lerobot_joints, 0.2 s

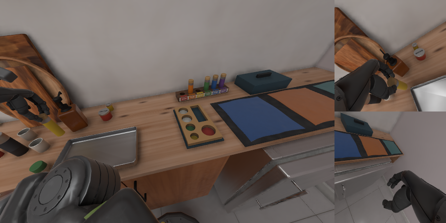R joints 133 68 -90 108 -93 90 -135, 468 -329 222, 0 0 -100, 100 -9 0, 42, tips 15 18 124, 23 75 126, 7 75 125, -10 40 66, -22 39 60. L joints 112 146 -50 114 81 -105 20, 9 625 176, 0 0 -100, -47 -88 0, 21, tips 15 -27 124, 24 -62 125, 6 -65 125, -10 -43 56, -22 -42 51. Torso joints 204. Base. Head 43 36. Camera 120 61 415, 51 56 -65, 68 -73 -9
{"right_j1.pos": 132.8, "right_j2.pos": 67.6, "right_j3.pos": -90.3, "right_j4.pos": 108.4, "right_j5.pos": -93.3, "right_j6.pos": 90.3, "right_j7.pos": -135.1, "right_grip.pos": 43, "right_thumb_x.pos": 15.2, "right_thumb_y.pos": 18.1, "right_thumb_z.pos": 124.5, "right_index_x.pos": 23.4, "right_index_y.pos": 74.8, "right_index_z.pos": 125.7, "right_middle_x.pos": 6.7, "right_middle_y.pos": 74.8, "right_middle_z.pos": 125.3, "right_ring_x.pos": -9.9, "right_ring_y.pos": 40.1, "right_ring_z.pos": 65.8, "right_little_x.pos": -21.5, "right_little_y.pos": 38.7, "right_little_z.pos": 59.6, "left_j1.pos": 112.2, "left_j2.pos": 145.7, "left_j3.pos": -49.8, "left_j4.pos": 114.4, "left_j5.pos": 81.2, "left_j6.pos": -105.1, "left_j7.pos": 19.8, "left_grip.pos": 22, "left_thumb_x.pos": 15.4, "left_thumb_y.pos": -27.0, "left_thumb_z.pos": 124.2, "left_index_x.pos": 24.3, "left_index_y.pos": -61.7, "left_index_z.pos": 125.4, "left_middle_x.pos": 6.1, "left_middle_y.pos": -64.7, "left_middle_z.pos": 125.4, "left_ring_x.pos": -9.7, "left_ring_y.pos": -43.3, "left_ring_z.pos": 55.7, "left_little_x.pos": -21.9, "left_little_y.pos": -41.5, "left_little_z.pos": 51.1, "t1.pos": 203.9, "forward.pos": 0.0, "left.pos": 0.0, "turn_left.pos": 0.0, "pan.pos": 43.1, "tilt.pos": 35.5}

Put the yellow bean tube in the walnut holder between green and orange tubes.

{"right_j1.pos": 132.8, "right_j2.pos": 67.6, "right_j3.pos": -90.3, "right_j4.pos": 108.4, "right_j5.pos": -93.3, "right_j6.pos": 90.3, "right_j7.pos": -135.1, "right_grip.pos": 43, "right_thumb_x.pos": 15.3, "right_thumb_y.pos": 18.2, "right_thumb_z.pos": 124.5, "right_index_x.pos": 23.4, "right_index_y.pos": 74.9, "right_index_z.pos": 125.7, "right_middle_x.pos": 6.7, "right_middle_y.pos": 74.9, "right_middle_z.pos": 125.2, "right_ring_x.pos": -10.0, "right_ring_y.pos": 40.0, "right_ring_z.pos": 65.7, "right_little_x.pos": -21.3, "right_little_y.pos": 38.7, "right_little_z.pos": 59.7, "left_j1.pos": 112.5, "left_j2.pos": 144.2, "left_j3.pos": -49.0, "left_j4.pos": 121.6, "left_j5.pos": 85.3, "left_j6.pos": -106.5, "left_j7.pos": 25.6, "left_grip.pos": 7, "left_thumb_x.pos": 16.3, "left_thumb_y.pos": -41.7, "left_thumb_z.pos": 120.2, "left_index_x.pos": 23.0, "left_index_y.pos": -54.9, "left_index_z.pos": 123.4, "left_middle_x.pos": 6.4, "left_middle_y.pos": -56.8, "left_middle_z.pos": 122.2, "left_ring_x.pos": -9.8, "left_ring_y.pos": -43.5, "left_ring_z.pos": 55.5, "left_little_x.pos": -21.5, "left_little_y.pos": -41.5, "left_little_z.pos": 51.1, "t1.pos": 204.0, "forward.pos": 0.0, "left.pos": 0.0, "turn_left.pos": 0.0, "pan.pos": 43.0, "tilt.pos": 35.5}
